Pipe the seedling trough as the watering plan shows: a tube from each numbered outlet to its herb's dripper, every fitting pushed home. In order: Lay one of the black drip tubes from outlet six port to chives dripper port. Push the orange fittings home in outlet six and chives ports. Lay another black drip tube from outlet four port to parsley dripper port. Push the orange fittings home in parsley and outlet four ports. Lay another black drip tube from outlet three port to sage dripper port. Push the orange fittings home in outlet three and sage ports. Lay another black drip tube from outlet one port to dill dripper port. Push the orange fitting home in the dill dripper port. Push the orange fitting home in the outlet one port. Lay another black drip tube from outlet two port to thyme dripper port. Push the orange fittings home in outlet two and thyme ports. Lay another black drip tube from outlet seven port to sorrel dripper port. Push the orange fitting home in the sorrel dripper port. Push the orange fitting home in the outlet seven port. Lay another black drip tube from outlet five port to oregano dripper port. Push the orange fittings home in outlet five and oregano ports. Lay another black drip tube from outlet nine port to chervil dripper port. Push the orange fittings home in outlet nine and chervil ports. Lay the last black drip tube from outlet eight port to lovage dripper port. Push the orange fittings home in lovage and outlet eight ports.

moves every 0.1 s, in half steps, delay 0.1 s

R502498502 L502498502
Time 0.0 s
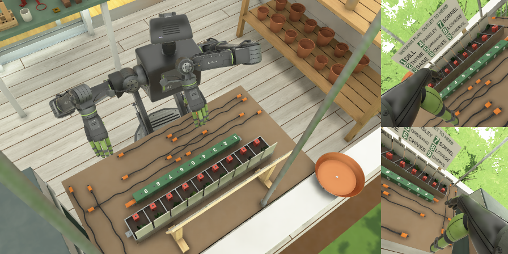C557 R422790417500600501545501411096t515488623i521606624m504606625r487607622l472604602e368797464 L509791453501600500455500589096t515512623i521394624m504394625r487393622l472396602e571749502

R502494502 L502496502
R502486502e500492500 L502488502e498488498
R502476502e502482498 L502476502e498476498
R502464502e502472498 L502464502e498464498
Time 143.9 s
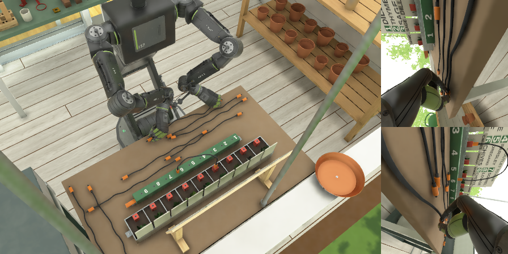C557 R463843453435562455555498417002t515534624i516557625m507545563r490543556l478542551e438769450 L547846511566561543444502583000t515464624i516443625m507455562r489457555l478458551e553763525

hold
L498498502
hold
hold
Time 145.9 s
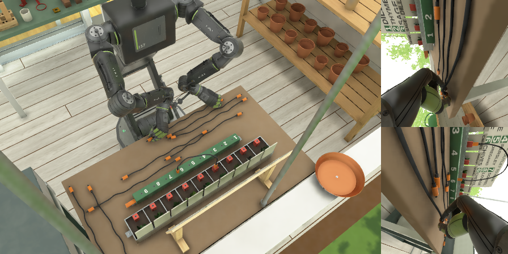C557 R463843453435562455555498417002t515534624i516557625m507545563r490543556l478542551e438769450 L547846511566561543445502583009t515470623i516437625m507455563r490457556l477458551e553764525

Lm499501507r500502506l501502506
Lr500501505
Lm500499504r500499503l501501504
Lr500500502
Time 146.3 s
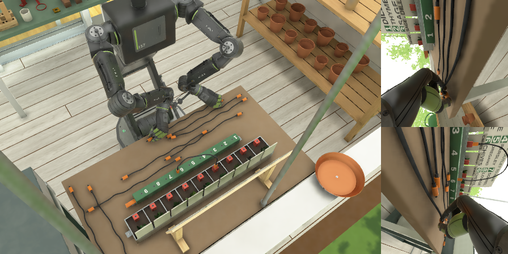C557 R463843453435562455555498417002t515534624i516557625m507545563r490543556l478542551e438769450 L547846511566561543445502583010t515471624i515435625m506457571r490460564l478461558e553764525

Lm500500502
Lr500500501
hold
Lm500500501
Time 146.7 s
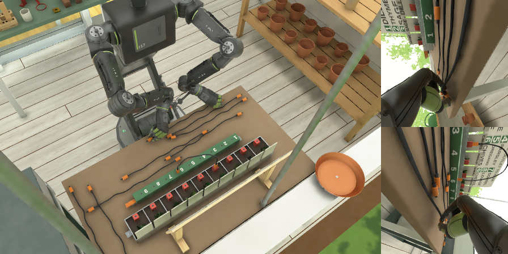C557 R463843453435562455555498417002t515534624i516557625m507545563r490543556l478542551e438769450 L547846511566561543445502583010t515471624i515435625m506457573r490460566l479461560e553764525

hold
L498498498
hold
hold
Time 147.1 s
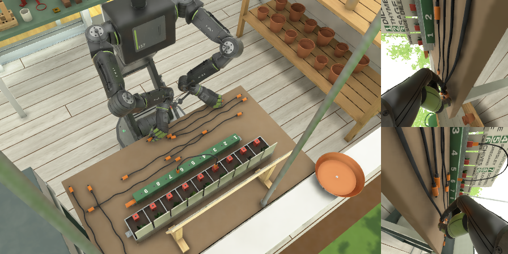C557 R463843453435562455555498417002t515534624i516557625m507545563r490543556l478542551e438769450 L547846511566561543445502583010t515471624i515435625m506457574r490460566l479461560e553764525

hold
hold
hold
hold
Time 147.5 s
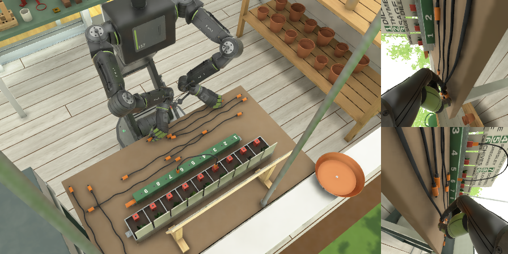C557 R463843453435562455555498417002t515534624i516557625m507545563r490543556l478542551e438769450 L546846511566561543445502583010t515471624i515435625m506457574r490460566l479461560e553764525

hold
hold
hold
L502500502494500511500
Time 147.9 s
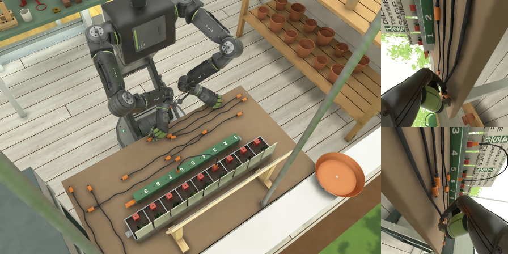C557 R463843453435562455555498417002t515534624i516557625m507545563r490543556l478542551e438769450 L546846511566561543445502583010t515471624i515435625m506457574r490460566l479461560e553764525

L507502505486498521500
L509498506484496523500
L507496505484498523500
L509496504484498523500e542486553
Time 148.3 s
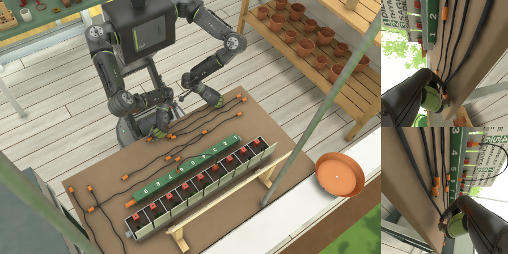C557 R463843453435562455555498417002t515534624i516557625m507545563r490543556l478542551e438769450 L547846511558572538443502582010t514471624i515435625m506457574r490460566l479461560e559761531

L509494504486498521500e542498561
L505496505490498514500i500499501
L500498502
hold
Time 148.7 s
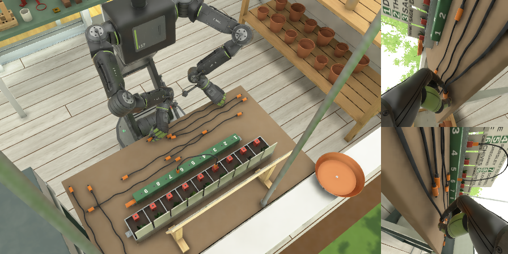C557 R463843453435562455555498417002t515534624i516557625m507545563r490543556l478542551e438769450 L548846511546583531442501582010t514471624i515435625m506457574r490460566l479461560e567759541

hold
L500496502
L500492502e506504511
hold
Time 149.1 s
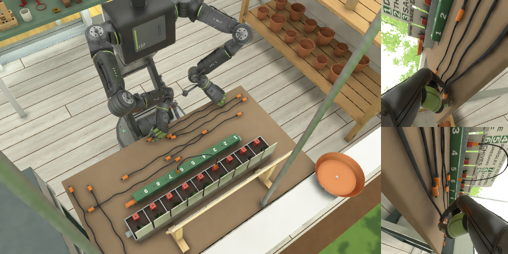C557 R463843453435562455555498417002t515534624i516557625m507545563r490543556l478542551e438769450 L549846511545583531442501581010t515471624i515435626m506457574r490460566l479461560e568759543

hold
Rt504518494i503484494 L498496500
L498496500
hold
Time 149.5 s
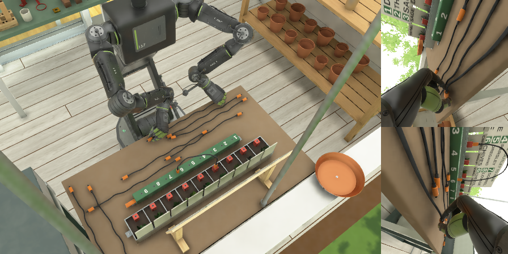C557 R463843453435562455555498417002t515534624i516557625m507545563r490543556l478542551e438769450 L549845511545583531442501581010t515471624i515435626m506457574r490460566l479461560e568759543

hold
Lt500496500i501507499
L500496502
Lt500496500
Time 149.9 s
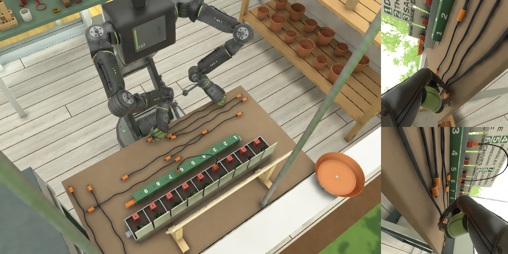C557 R463843453435562455555498417002t516535624i517558626m507545563r490543556l478542551e438769450 L549845511545583531442501581009t515470624i515436626m506457574r490460566l479461560e568759543

Lt500496500i500504500
L498498500t500498500i500501500
Lt501492497i501508497m500500498r500500498l500500498
Lt501485495i502515494m500500497r500500497
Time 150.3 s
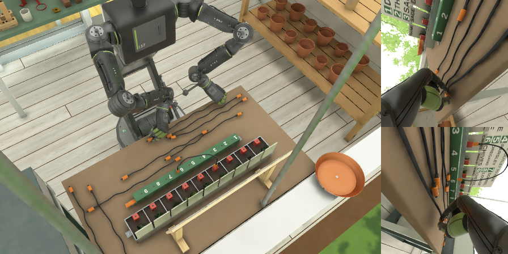C557 R463843453435562455555498417002t516535624i517558626m507545563r490543556l478542551e438769450 L549845511545583531442501581003t515467625i516441626m506457574r490460566l479461560e568759543

Rt501517494i502482493 Lt502483494i503517493m500500497l501500497
Lt501483494m500500497r500500497l501499497
Lm500500497r500500497
Lm500500497l500500498
